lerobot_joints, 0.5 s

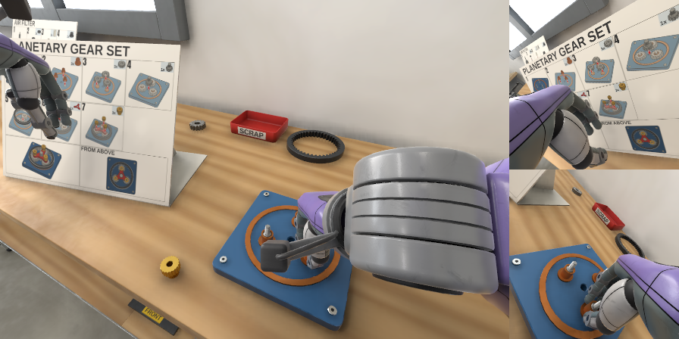R joints 125 23 -84 131 56 -89 79, 420 53 35, 3 -2 -100, 89 46 2, 10, tips 15 34 124, 24 58 125, 6 60 126, -10 43 55. L joints 146 99 -72 124 73 -108 59, 370 473 173, -1 0 -100, -71 -71 0, 28, tips 15 -25 125, 24 -68 126, 6 -68 125, -10 -40 66. Torso joints 277. Base. Head 26 36. Camera 203 38 334, 72 35 -59, 44 -90 0
{"right_j1.pos": 125.0, "right_j2.pos": 22.8, "right_j3.pos": -84.3, "right_j4.pos": 130.8, "right_j5.pos": 55.5, "right_j6.pos": -89.1, "right_j7.pos": 78.6, "right_grip.pos": 11, "right_thumb_x.pos": 15.1, "right_thumb_y.pos": 33.8, "right_thumb_z.pos": 123.8, "right_index_x.pos": 23.7, "right_index_y.pos": 58.2, "right_index_z.pos": 124.9, "right_middle_x.pos": 6.2, "right_middle_y.pos": 60.2, "right_middle_z.pos": 125.5, "right_ring_x.pos": -10.0, "right_ring_y.pos": 42.9, "right_ring_z.pos": 55.3, "left_j1.pos": 145.6, "left_j2.pos": 99.2, "left_j3.pos": -72.3, "left_j4.pos": 123.9, "left_j5.pos": 72.7, "left_j6.pos": -107.6, "left_j7.pos": 58.5, "left_grip.pos": 29, "left_thumb_x.pos": 14.8, "left_thumb_y.pos": -25.4, "left_thumb_z.pos": 124.6, "left_index_x.pos": 24.0, "left_index_y.pos": -68.1, "left_index_z.pos": 125.6, "left_middle_x.pos": 6.5, "left_middle_y.pos": -67.9, "left_middle_z.pos": 125.5, "left_ring_x.pos": -9.9, "left_ring_y.pos": -40.1, "left_ring_z.pos": 65.9, "t1.pos": 277.4, "forward.pos": 0.0, "left.pos": 0.0, "turn_left.pos": 0.0, "pan.pos": 25.9, "tilt.pos": 36.5}

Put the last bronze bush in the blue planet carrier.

{"right_j1.pos": 126.1, "right_j2.pos": 23.1, "right_j3.pos": -82.6, "right_j4.pos": 130.6, "right_j5.pos": 57.8, "right_j6.pos": -89.3, "right_j7.pos": 77.2, "right_grip.pos": 16, "right_thumb_x.pos": 15.1, "right_thumb_y.pos": 32.2, "right_thumb_z.pos": 123.9, "right_index_x.pos": 23.7, "right_index_y.pos": 60.0, "right_index_z.pos": 125.0, "right_middle_x.pos": 6.3, "right_middle_y.pos": 62.8, "right_middle_z.pos": 125.9, "right_ring_x.pos": -9.9, "right_ring_y.pos": 42.7, "right_ring_z.pos": 55.6, "left_j1.pos": 145.6, "left_j2.pos": 99.2, "left_j3.pos": -72.3, "left_j4.pos": 123.9, "left_j5.pos": 72.7, "left_j6.pos": -107.6, "left_j7.pos": 58.5, "left_grip.pos": 29, "left_thumb_x.pos": 14.9, "left_thumb_y.pos": -24.6, "left_thumb_z.pos": 124.6, "left_index_x.pos": 24.0, "left_index_y.pos": -67.7, "left_index_z.pos": 125.6, "left_middle_x.pos": 6.5, "left_middle_y.pos": -67.1, "left_middle_z.pos": 125.5, "left_ring_x.pos": -9.9, "left_ring_y.pos": -40.2, "left_ring_z.pos": 65.8, "t1.pos": 277.4, "forward.pos": -0.2, "left.pos": 0.2, "turn_left.pos": 0.0, "pan.pos": 25.9, "tilt.pos": 36.5}
